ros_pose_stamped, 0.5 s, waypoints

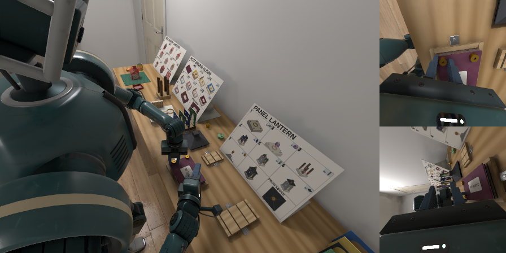R 360 -7 170, 56 81 -19, 3 -25 -97, 36. L 318 153 48, -1 1 -100, 97 -26 -2, 25. Base. Camera 164 -336 714, 31 69 -66, 93 -35 7
right_pose: {position: {x: 0.3599, y: -0.0068, z: 0.1696}, orientation: {x: -0.753, y: 0.166, z: -0.240, w: 0.590}}
right_gripper: {position: 0.0364}
left_pose: {position: {x: 0.3175, y: 0.1532, z: 0.0483}, orientation: {x: -0.794, y: -0.608, z: 0.002, w: 0.008}}
left_gripper: {position: 0.0245}
base: {forward: 0.0000, left: 0.0000, turn_left: 0.000}

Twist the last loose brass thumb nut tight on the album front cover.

right_pose: {position: {x: 0.3597, y: -0.0067, z: 0.1694}, orientation: {x: -0.753, y: 0.166, z: -0.240, w: 0.590}}
left_pose: {position: {x: 0.3175, y: 0.1532, z: 0.0480}, orientation: {x: -0.806, y: -0.592, z: 0.002, w: 0.009}}
left_gripper: {position: 0.0095}
base: {forward: -0.0002, left: 0.0001, turn_left: 0.000}
